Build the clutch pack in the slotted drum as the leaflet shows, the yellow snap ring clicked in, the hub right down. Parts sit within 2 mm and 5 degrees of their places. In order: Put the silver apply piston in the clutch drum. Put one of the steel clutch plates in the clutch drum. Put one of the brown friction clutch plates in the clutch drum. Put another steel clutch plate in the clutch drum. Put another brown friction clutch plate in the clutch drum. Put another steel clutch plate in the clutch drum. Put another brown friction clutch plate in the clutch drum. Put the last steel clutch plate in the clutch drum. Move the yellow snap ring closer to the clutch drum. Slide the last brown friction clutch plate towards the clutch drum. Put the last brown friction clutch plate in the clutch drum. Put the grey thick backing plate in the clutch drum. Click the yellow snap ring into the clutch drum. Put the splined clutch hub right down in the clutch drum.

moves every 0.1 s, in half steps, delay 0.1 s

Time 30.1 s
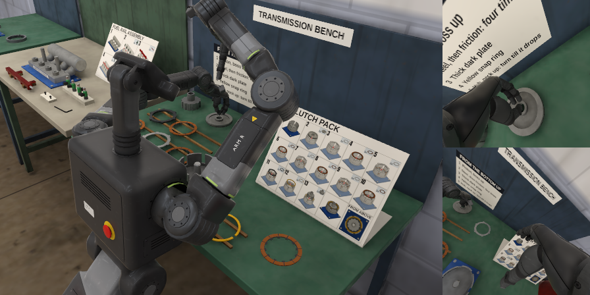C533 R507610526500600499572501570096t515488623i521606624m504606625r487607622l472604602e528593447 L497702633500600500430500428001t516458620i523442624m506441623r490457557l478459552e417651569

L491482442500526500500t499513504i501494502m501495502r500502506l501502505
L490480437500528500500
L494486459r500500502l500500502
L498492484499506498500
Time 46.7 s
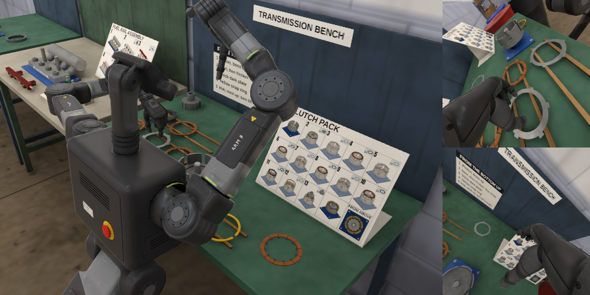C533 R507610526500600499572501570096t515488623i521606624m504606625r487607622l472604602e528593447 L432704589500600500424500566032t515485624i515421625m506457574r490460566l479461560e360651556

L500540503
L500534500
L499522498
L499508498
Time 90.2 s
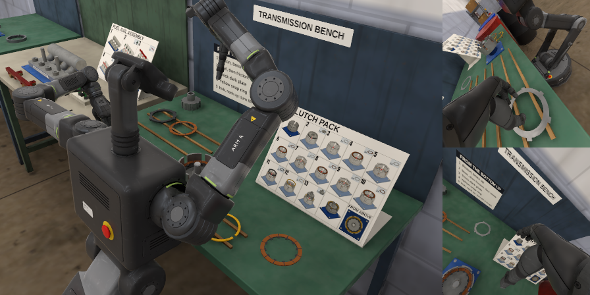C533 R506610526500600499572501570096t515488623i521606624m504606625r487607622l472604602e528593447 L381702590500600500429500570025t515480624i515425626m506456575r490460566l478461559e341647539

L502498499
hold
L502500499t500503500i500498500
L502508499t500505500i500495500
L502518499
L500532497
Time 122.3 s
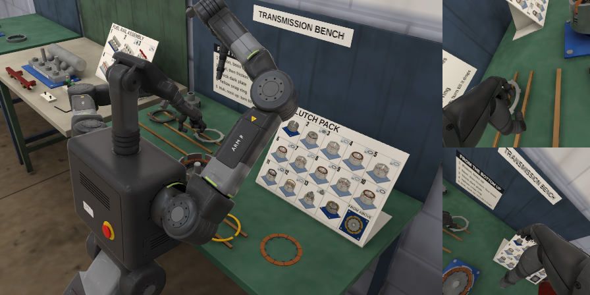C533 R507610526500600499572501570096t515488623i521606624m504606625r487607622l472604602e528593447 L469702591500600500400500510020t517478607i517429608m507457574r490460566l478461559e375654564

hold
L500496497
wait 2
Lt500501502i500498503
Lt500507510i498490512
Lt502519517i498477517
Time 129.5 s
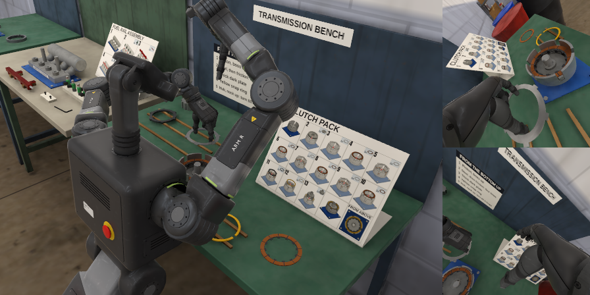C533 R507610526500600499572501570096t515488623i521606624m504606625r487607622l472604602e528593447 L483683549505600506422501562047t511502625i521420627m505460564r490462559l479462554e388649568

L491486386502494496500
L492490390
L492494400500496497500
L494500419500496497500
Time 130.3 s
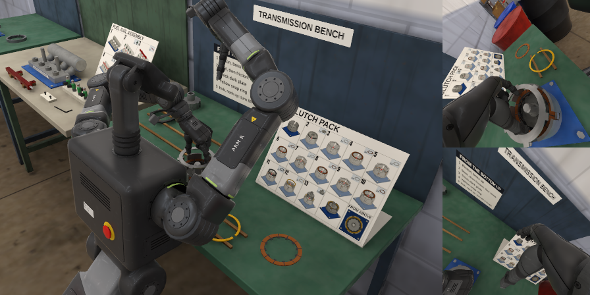C533 R507610526500600499572501570096t515488623i521606624m504606625r487607622l472604602e528593447 L481683516509599509419502558047t511502625i521420627m505460564r490462559l479462554e394647569

hold
hold
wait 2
L500506500499500498500e493500498
L500514500498502497500e488504497
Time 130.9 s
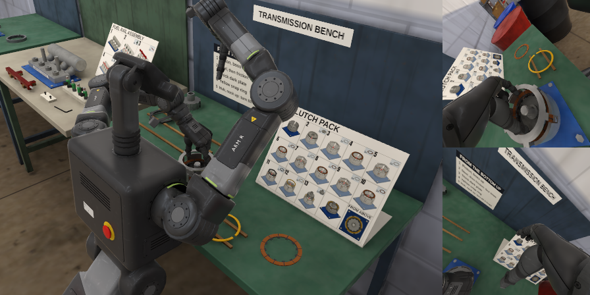C533 R507610526500600499572501570096t515488623i521606624m504606625r487607622l472604602e528593447 L481684516509599508419502558047t511502625i521420627m505460564r490462559l479462554e394647569

L502518499
L502518499
L500516497
L500512497
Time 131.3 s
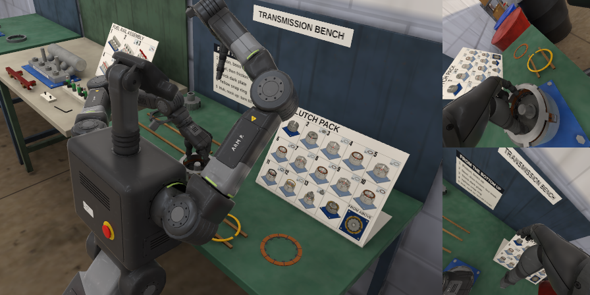C533 R507610526500600499572501570096t515488623i521606624m504606625r487607622l472604602e528593447 L481688516510599507419504559047t511502625i521420627m505460564r490462559l479462554e392649569

L500514497502500499500
L500514497
hold
hold
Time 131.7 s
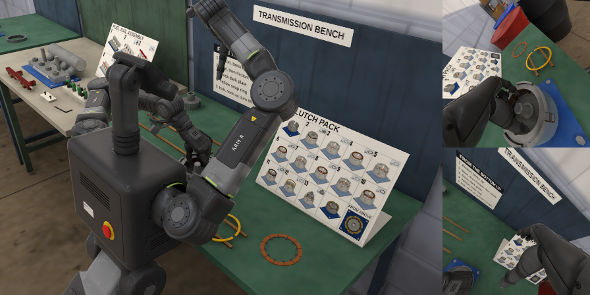C533 R507610526500600499572501570096t515488623i521606624m504606625r487607622l472604602e528593447 L481691516510599508419504559047t511502625i521420627m505460564r490462559l479462554e392651569

hold
Lt504499500i494501499m501497510r500498507l500499505
Lt504493500
L500498497t504492500i495503499
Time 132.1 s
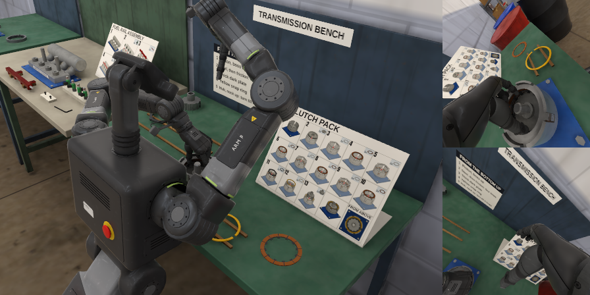C533 R507610526500600499572501570096t515488623i521606624m504606625r487607622l472604602e528593447 L481691516510599508419504559048t512503625i518421626m506459569r490462562l479462557e392651569

Lt502491499i499505499
Lt501492500
Lt500490500
Lt500489500
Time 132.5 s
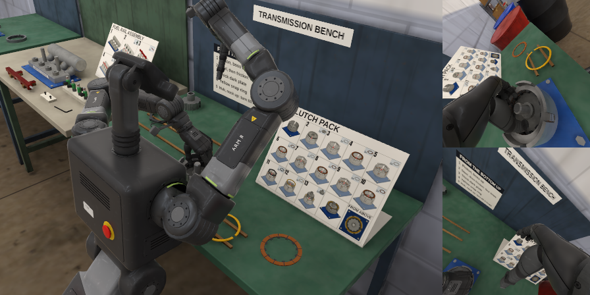C533 R507610526500600499572501570096t515488623i521606624m504606625r487607622l472604602e528593447 L481691516510599508419504559036t515491624i515425625m506457574r490460566l478461559e392651569

Lt501493499i501509499
Lt502474494i503529492m500500498r500499498l501499498
Lt500499500i500499500m500500501r500499500l501500500
Lt499500501i499490502r500500501l500500501
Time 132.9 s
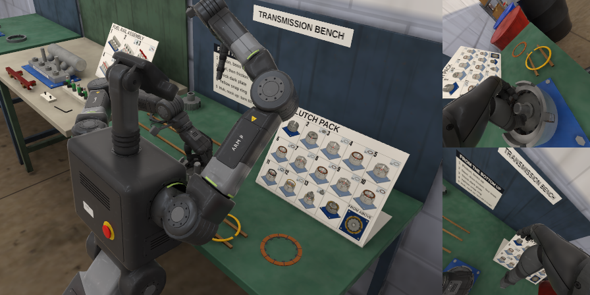C533 R507610526500600499572501570096t515488623i521606624m504606625r487607622l472604602e528593447 L481691516510599508419504559014t516479623i517443622m506457573r490460565l479461558e392651569

Lt499503501i498481504
Li499493501
Li500499500
L499494498498500501500t500499500
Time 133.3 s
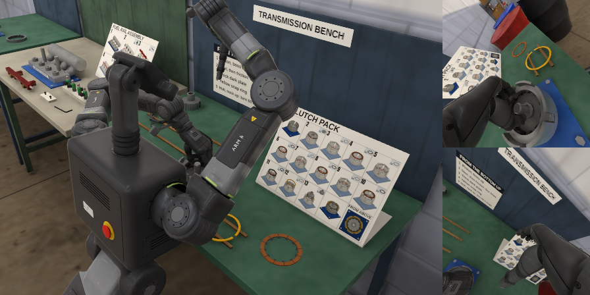C533 R507610526500600499572501570096t515488623i521606624m504606625r487607622l472604602e528593447 L481691516510599508419504559026t515482625i515425625m506457575r490460566l478461560e392651569

L499484498496500505500
L502470499494500509500
L504456499491500512500
L503454498491500512500
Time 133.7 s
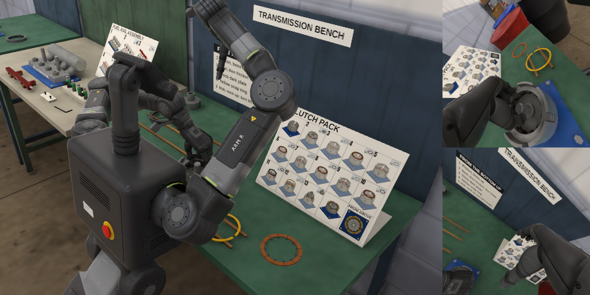C533 R507610526500600499572501570096t515488623i521606624m504606625r487607622l472604602e528593447 L481687516506600505419502559025t515481625i515426625m506457575r490460566l478461560e394648569

L500462497493500510500
L500476497
hold
hold
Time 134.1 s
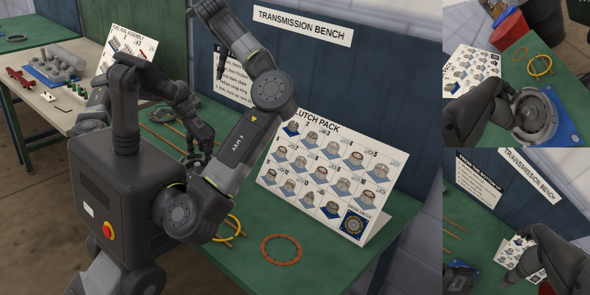C533 R507610526500600499572501570096t515488623i521606624m504606625r487607622l472604602e528593447 L481681516500600500419500559025t515481625i515426625m506457575r490460566l478461560e396646569

hold
B497500496
B489499483
B478498465
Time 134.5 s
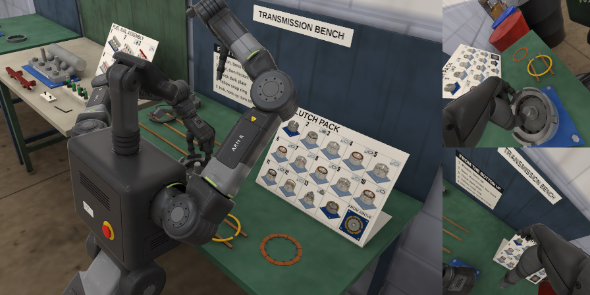C533 R507610525500600499573501569096t515488623i521606624m504606625r487607622l472604602e527593444 L482681515500600500420500560025t515481625i515426625m506457575r490460566l478461560e398646569

B468498448
B461498438
B458499433
B459499435
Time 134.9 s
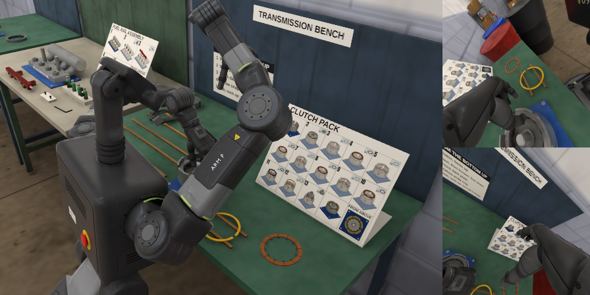C533 R509609499500600500583500556096t515488623i521606624m504606625r487607622l472604602e516593419 L482681495501600501431500573025t515481625i515426625m506457575r490460566l478461560e409646563

B464499442
B472498456
B484499474
hold
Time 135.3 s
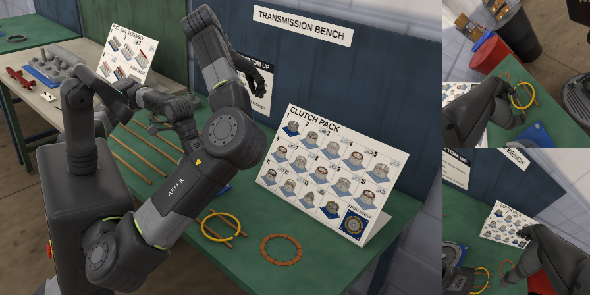C533 R507609481500600500590500544096t515488623i521606624m504606625r487607622l472604602e504593401 L480681480501600500441500581025t515481625i515426625m506457575r490460566l478461560e417646557

hold
hold
hold
hold
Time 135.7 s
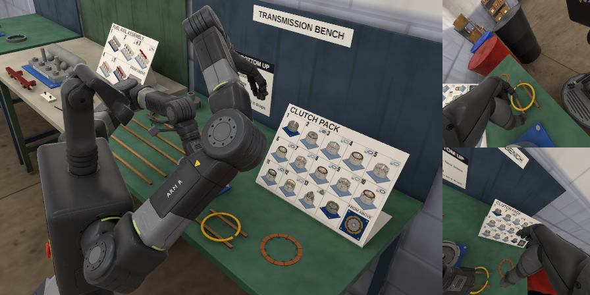C533 R509610483499600499590501544096t515488623i521606624m504606625r487607622l472604602e504593401 L481681481500600500441500581025t515481625i515426625m506457575r490460566l478461560e417646557

hold
hold
hold
hold
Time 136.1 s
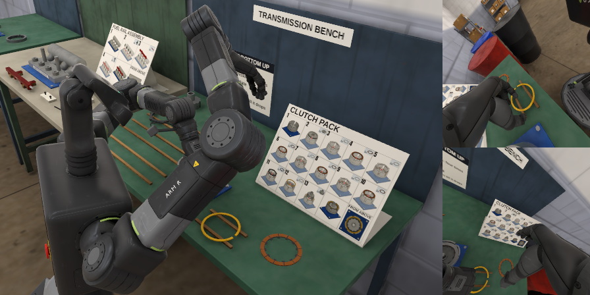C533 R508610482500600499590501544096t515488623i521606624m504606625r487607622l472604602e504593400 L481681480501600500441500581025t515481625i515426625m506457575r490460566l478461560e417646557

hold
L505502493500496500500t500502500i500498500
L511508488500492500500t500508500i500492500
L521518480500486500500t500511500i500489500
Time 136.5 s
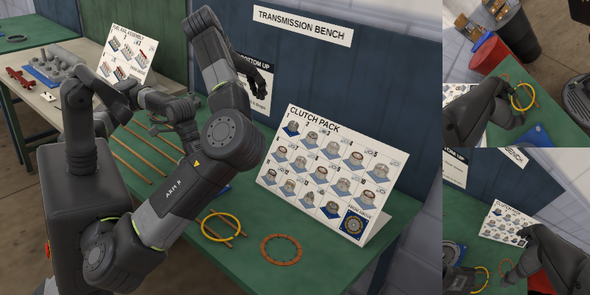C533 R508610482500600499590501544096t515488623i521606624m504606625r487607622l472604602e504593400 L482682480501600500439500579028t515483625i515423625m506457575r490460566l478461560e418647557

L531528473500478500500
L544536465500470500500i500496500
L550542459500466500500
L551544458500466500500
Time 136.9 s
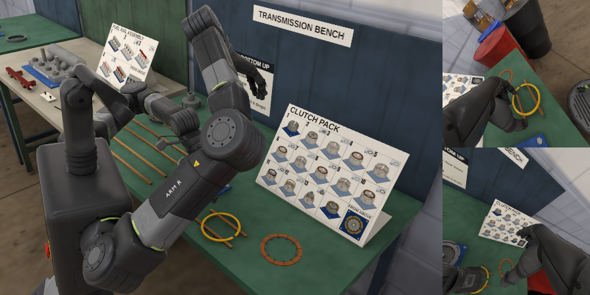C533 R508610482500600499590501544096t515488623i521606624m504606625r487607622l472604602e504593400 L490689474500600500425500566041t515492625i515415625m506457575r490460566l478461560e428648554

L546544461501468498500
L539542468501472498500
L530542474501478498500
L517532485501486498500
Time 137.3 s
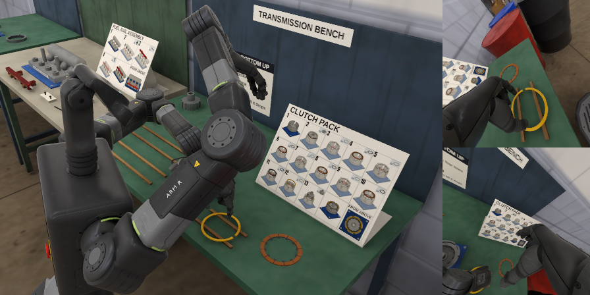C533 R508610482500600499590501544096t515488623i521606624m504606625r487607622l472604602e504593401 L499698467500600500414500551041t515492625i515415625m506457575r490460566l478461560e439653549

L507522493
L501510498
hold
hold
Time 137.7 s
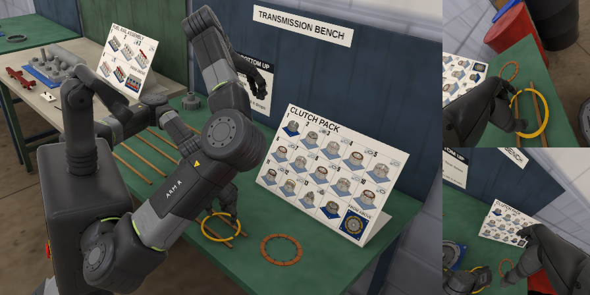C533 R508610482500600499590501544096t515488623i521606624m504606625r487607622l472604602e504593401 L500702467500600500412500548041t515492625i515415625m506457575r490460566l478461560e441655548

hold
L499508497
L498518499e497506501
L500534500e497514501
L500540500500500500500
